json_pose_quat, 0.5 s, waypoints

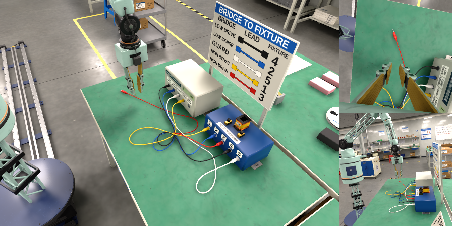R 498 514 111, 1 0 -100, 50 86 1, 28. Base. Camera 1057 -214 841, -32 63 -71, 89 46 1
{"arm": {"position": [0.498, 0.514, 0.111], "rotation": [0.006, 0.261, 0.965, 0.002], "gripper": 0.028}, "base": [0.000, 0.000, 0.000]}

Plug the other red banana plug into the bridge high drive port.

{"arm": {"position": [0.357, 0.564, 0.088], "rotation": [0.000, 0.052, 0.999, 0.000]}, "base": [0.000, 0.000, 0.001]}
